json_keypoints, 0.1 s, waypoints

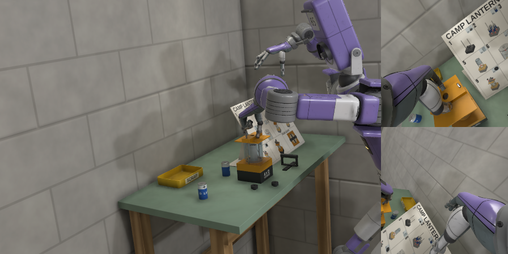R 321 -382 391, 34 0 -94, 94 0 34, 96, tips 15 -12 123, 21 106 124, 4 106 125, -13 107 122. L 443 -117 180, 0 0 -100, -82 57 0, 18, tips 15 -24 124, 15 -69 125, 6 -43 67, -10 -40 59. Base. Camera 593 1596 643, 5 -97 -23, -99 -3 -11
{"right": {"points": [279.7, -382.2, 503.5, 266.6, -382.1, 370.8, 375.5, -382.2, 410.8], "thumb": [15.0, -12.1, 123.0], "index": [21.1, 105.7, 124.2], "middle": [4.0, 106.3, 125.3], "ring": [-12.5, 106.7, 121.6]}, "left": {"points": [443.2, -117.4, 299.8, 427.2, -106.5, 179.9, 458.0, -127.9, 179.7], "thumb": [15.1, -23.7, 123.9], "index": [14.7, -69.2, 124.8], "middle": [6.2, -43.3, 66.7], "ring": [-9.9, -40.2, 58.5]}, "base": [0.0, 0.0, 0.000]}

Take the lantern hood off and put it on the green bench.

{"right": {"points": [279.1, -382.3, 502.9, 266.4, -382.0, 370.2, 375.2, -382.1, 410.5], "thumb": [14.9, -12.0, 123.1], "index": [21.1, 105.6, 124.3], "ring": [-12.6, 106.7, 121.6]}, "left": {"points": [442.7, -116.6, 319.8, 433.0, -110.5, 199.8, 452.2, -124.0, 199.8], "thumb": [17.1, -42.7, 119.4], "index": [17.7, -51.7, 120.3], "middle": [6.2, -43.3, 64.3], "ring": [-9.9, -41.2, 56.7]}, "base": [0.4, 0.3, 0.000]}
